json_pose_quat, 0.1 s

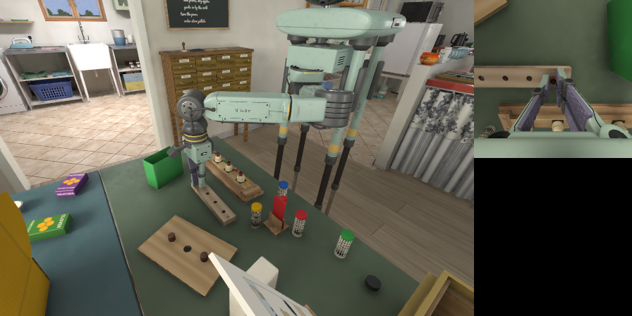R 755 -26 37, 0 0 -100, -19 -98 0, 10. Camera 1077 440 472, -61 -58 -53, -70 72 1
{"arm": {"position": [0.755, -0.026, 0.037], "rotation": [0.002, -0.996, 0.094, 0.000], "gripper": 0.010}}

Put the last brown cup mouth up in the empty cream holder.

{"arm": {"position": [0.751, -0.029, 0.053], "gripper": 0.007}}
